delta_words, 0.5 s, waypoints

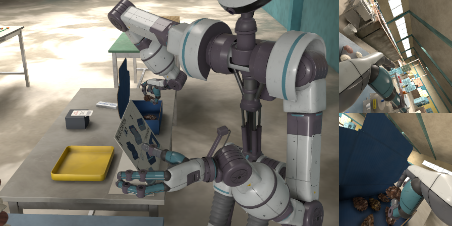R -127 785 2072, -36 89 26, -59 -44 68, 27, tips 24 26 134, 24 92 136, 9 56 78. L -87 492 850, -94 -11 32, 33 -8 94, 119, tips 21 13 152, 30 -130 154, 6 -130 154. Base. Camera 942, 0 39 92, 100 1 0

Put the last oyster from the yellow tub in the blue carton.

R left 43 down 66 near 74 tipnear 5 ccw 34 tipright 7 close 15t500506498i501495499m500500500 L up 1 tipaway 0t500500500 B500500500
